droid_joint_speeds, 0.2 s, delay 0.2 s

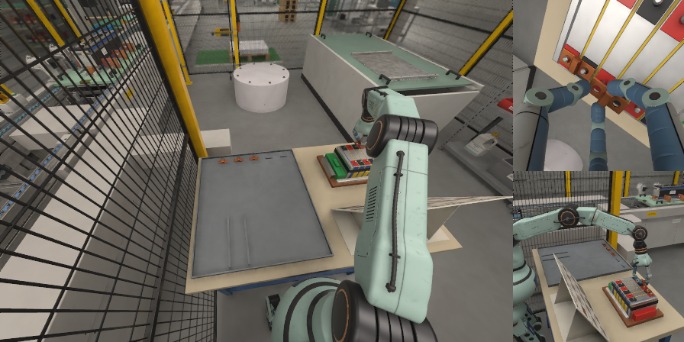R joints 28 58 45 -15 61 -112, 618 -410 148, 7 -34 -94, 2 94 -34, 23, tips 0 -19 147, 17 10 147, -17 9 147. Torso joints 319. Base. Camera 44 200 705, 63 -9 -77, -14 -99 0

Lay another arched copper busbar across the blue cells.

[0.00, -0.01, 0.08, -0.03, -0.08, 0.03, 0.94, 0.000, 0.000, 0.000, 0.000, 0.000, 0.000, 0.000, 0.000, 0.000, 0.000, 0.000, 0.000, 0.00]
